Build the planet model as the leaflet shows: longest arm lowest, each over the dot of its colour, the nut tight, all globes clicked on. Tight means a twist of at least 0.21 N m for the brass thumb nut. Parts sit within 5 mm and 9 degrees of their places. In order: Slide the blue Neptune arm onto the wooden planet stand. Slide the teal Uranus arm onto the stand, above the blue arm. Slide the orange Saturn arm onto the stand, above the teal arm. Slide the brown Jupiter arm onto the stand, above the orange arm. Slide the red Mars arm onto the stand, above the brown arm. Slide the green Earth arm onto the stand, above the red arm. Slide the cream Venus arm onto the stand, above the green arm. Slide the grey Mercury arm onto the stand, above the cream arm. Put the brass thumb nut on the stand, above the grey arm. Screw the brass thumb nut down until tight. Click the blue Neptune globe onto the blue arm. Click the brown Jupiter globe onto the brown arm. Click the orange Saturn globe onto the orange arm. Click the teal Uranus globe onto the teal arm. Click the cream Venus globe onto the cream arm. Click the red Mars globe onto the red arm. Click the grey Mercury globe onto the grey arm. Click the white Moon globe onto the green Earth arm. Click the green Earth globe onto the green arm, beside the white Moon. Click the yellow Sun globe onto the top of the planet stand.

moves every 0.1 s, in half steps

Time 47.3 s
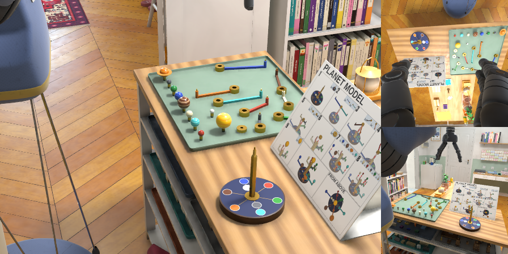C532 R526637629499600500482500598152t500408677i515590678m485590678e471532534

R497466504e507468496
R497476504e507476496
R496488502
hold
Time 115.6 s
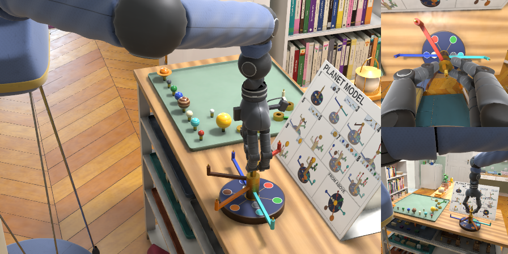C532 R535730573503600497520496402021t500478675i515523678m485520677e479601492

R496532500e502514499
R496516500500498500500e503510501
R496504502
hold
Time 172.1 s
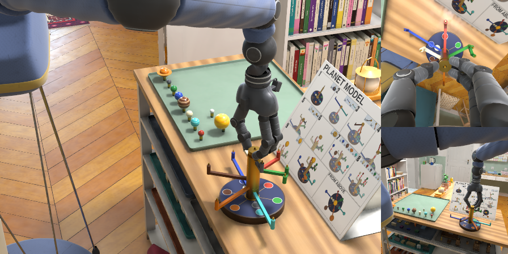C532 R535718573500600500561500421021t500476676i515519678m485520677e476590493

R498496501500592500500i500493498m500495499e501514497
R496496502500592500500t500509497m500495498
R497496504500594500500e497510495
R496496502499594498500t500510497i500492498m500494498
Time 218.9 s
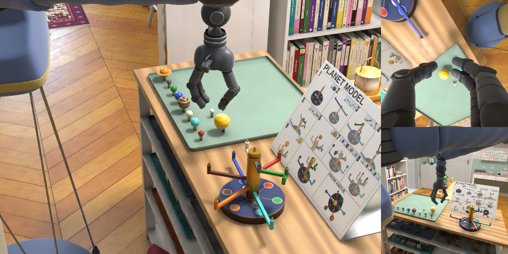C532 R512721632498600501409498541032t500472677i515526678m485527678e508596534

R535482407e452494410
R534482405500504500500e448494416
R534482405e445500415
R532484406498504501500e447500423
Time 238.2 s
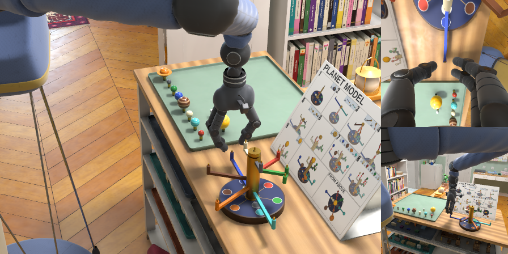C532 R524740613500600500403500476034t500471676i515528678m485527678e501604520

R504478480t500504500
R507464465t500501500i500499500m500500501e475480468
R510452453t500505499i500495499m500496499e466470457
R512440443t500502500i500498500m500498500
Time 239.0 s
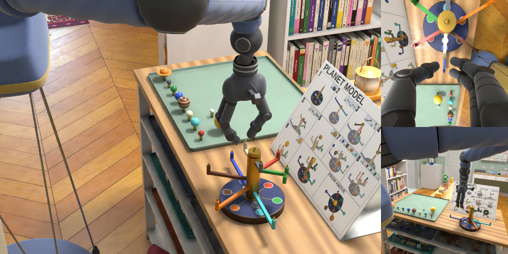C532 R530721593500600500403501476023t500477676i515522678m485523678e486595502

R506472475
R502484490
hold
hold
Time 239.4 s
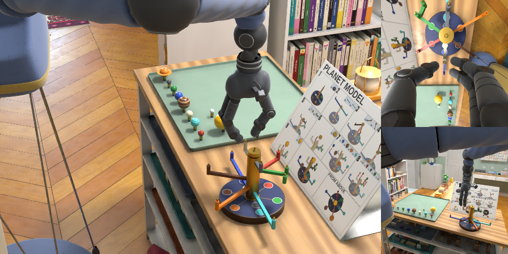C532 R531717589500600500403500476024t500476677i515523678m485522679e484593500

R496506502
R494514501e502506499
R493522499e501508497
R494524501
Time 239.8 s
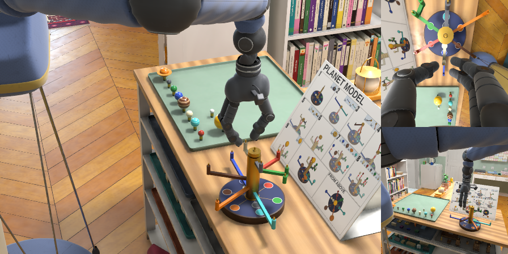C532 R530720589500600500403500476024t500476677i515523678m485522679e485594500

R494524501
R496516502
R498508501
hold
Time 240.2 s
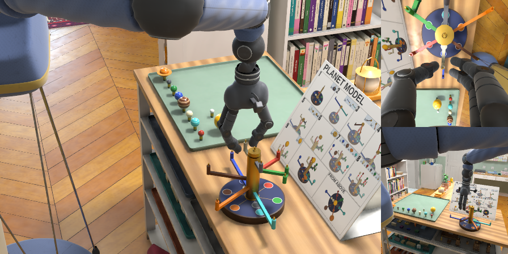C532 R530725589500600500403500476024t500476677i515523678m485522679e485596500

hold
hold
R495496503
R492498502
R491498500
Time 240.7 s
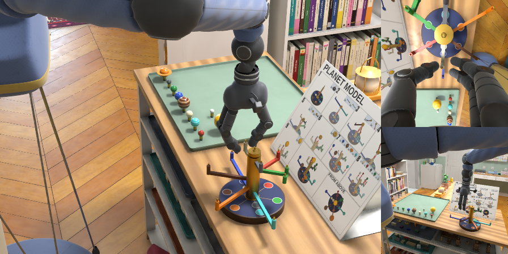C532 R529725589500600500403500476024t500476677i515523678m485522679e485596500

R491496500
R491496500
R491498500
hold
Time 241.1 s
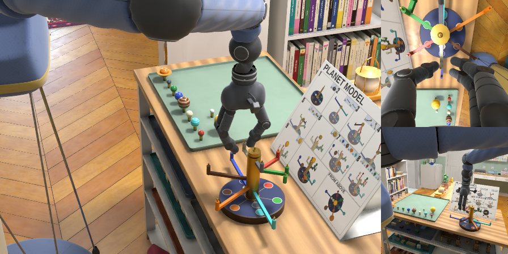C532 R528725589500600500403500476024t500476677i515523678m485522679e484597499

R496496502
hold
hold
R506492504t500497500i500503500m500504500
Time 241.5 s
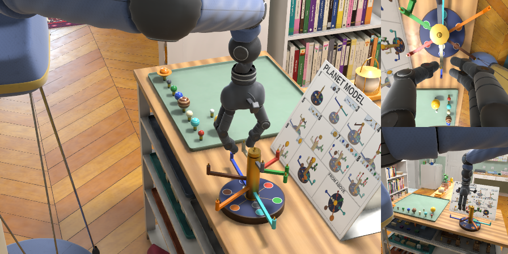C532 R528725589500600500403500476024t500476677i515523678m485522679e484597499

R512482505
R509462505i500503500
R503446501500498500500
R500444496500486500500e488476493
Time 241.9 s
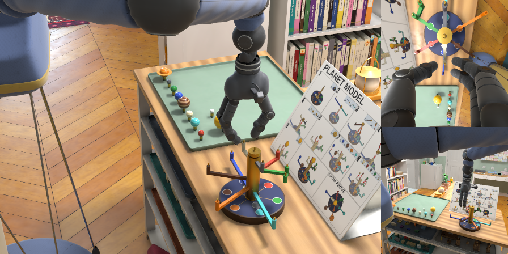C532 R530716589500600500403500474031t500473677i515526678m485526679e484594499

R501456488499474503500e488474493
R506474481499466503500
R508490471499464503500
R509494469497464504500
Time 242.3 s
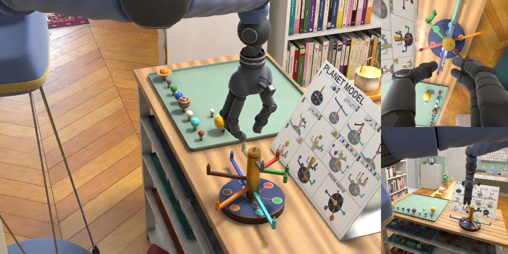C532 R532712583498600500413498451031t500473677i515526678m485526679e481590497

R507496468497462504500
R507496468498462501500
R508496467498464501500
R507498470498470501500
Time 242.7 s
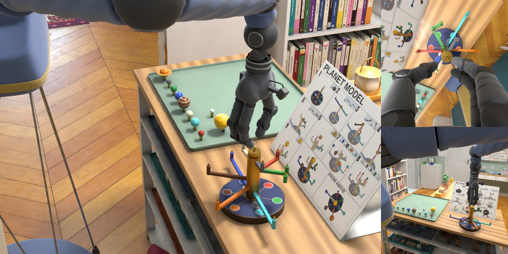C532 R534712576497600498430497429031t500473677i515526678m485526679e478590495

R506498475498478501500e493496495
R504498485498488501500
hold
hold
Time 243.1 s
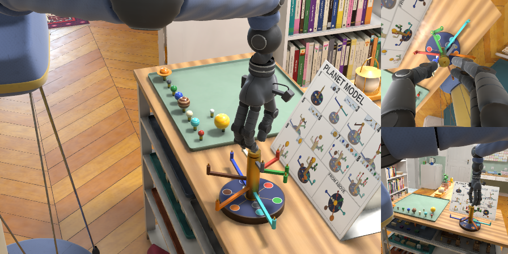C532 R535712573497600497436496424031t500473677i515526678m485526679e477589494

R496496502
R496498502m500499500
R496506502499502498500
R496516502499504498500
R498522501500504500500
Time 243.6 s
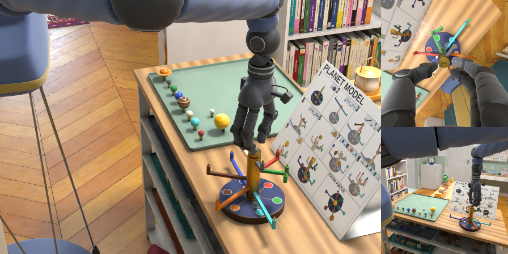C532 R535714573498600497434496425030t500473677i515526678m485525679e478590494

R498524501
R496520502500502500500
R496514502
R496506502
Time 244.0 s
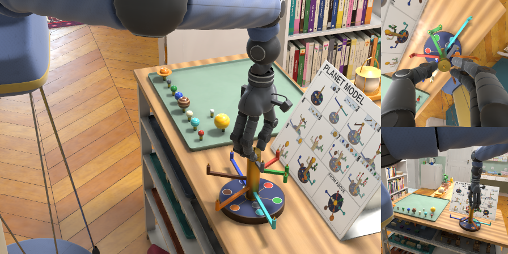C532 R535719573497600497433496426030t500473677i515526678m485525679e479593494

hold
hold
hold
Rt500506500i500495500m500494500
hold
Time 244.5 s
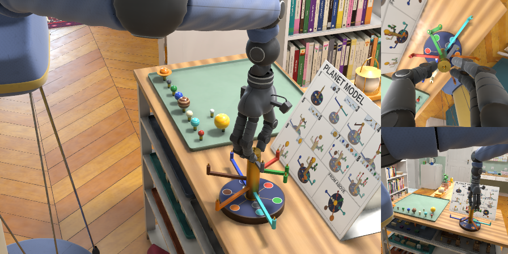C532 R535719573497600497433496426029t500473677i515525678m485524679e479593494

Rt500501500i500495500m500494500
Rt500504498i500499499m500498499
Rt500508497i500497498m500496498
Rt500513496i500494498m500493497
R498496501500518500500t500517494i500490497m500490496
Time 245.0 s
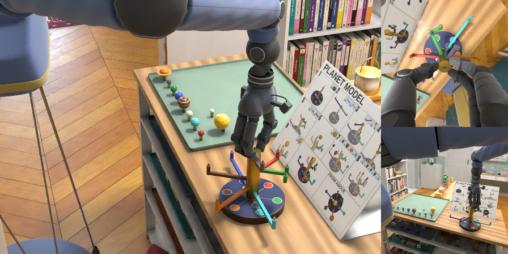C532 R535719573497600497432496427021t500476677i515520677m485519678e479593494

R496496502500548500500t500519493i500489497m500489496
R496496502500570500500i500489496m500488495e498510496
R496496502500578500500t500517493m500489496
R496496502499580498500t500516494i500491497
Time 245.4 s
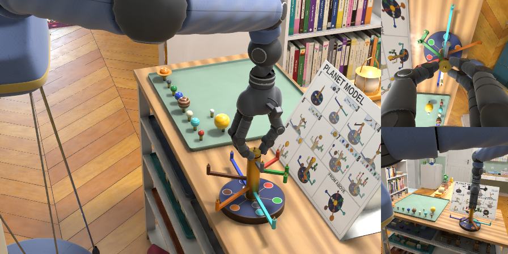C532 R535720573496600499405496469019t500477677i515519677m485518677e478595493

R496496500500578500500m500490497e494512492
R496496502500560500500
R496496502500530500500
Rt500515494
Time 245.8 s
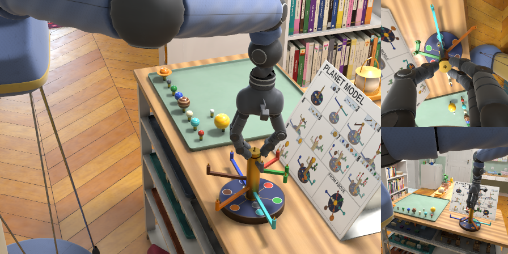C532 R535720573496600500400496503019t500477677i515519677m485518678e477596492

hold
hold
R495496503500524500500
R495496503500546500500
R496496502500556500500
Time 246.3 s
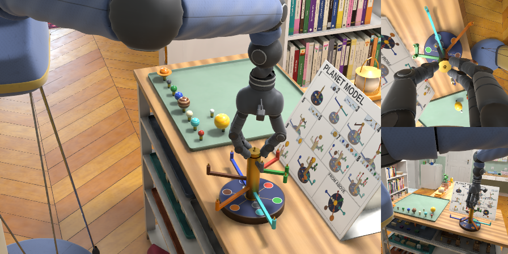C532 R535720573496600501402496519019t500477677i515519677m485518677e477597491

R496496502500556500500e495508494
R497496504500556500500
R497496504500552500500
R497496504500534500500
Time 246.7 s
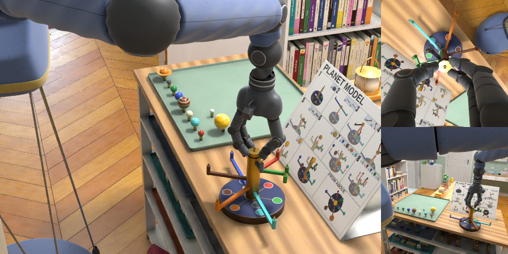C532 R535720573497600503417496556019t500477677i515519677m485518678e476599490

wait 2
Rt500511496i500494498m500493497
Rt500504499i500498499m500498499
Rt500499500i500501500m500501500
Rt500498500i500502500m500502500
